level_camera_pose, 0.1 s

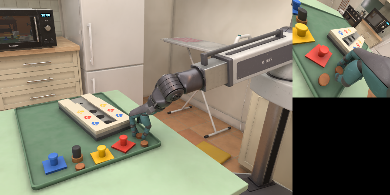R -17 449 733, 1 100 -1, -81 1 58, 21, tips 15 28 122, 24 64 123, 7 65 123, -8 30 75, -17 31 66. Camera 470, 1 38 92, 100 -2 0
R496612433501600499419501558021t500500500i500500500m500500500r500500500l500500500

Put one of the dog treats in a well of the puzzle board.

R494608434500600499420501560006t502512496i499494499m500494498r500499497l502500497
